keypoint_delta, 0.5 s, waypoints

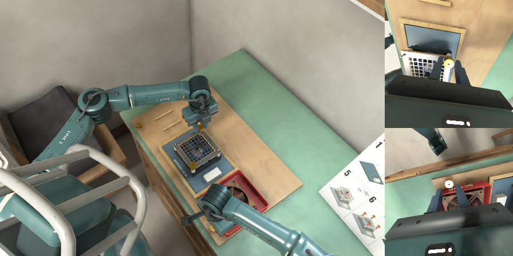R 38 980 285, 0 100 0, -57 0 82, 31. L 1 945 612, 1 100 1, 87 -1 50, 29. Base. Camera 1854, -2 84 54, 100 3 0

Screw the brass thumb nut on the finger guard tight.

R500500500500500500500500500 L500500501464500507535499490 B500500500
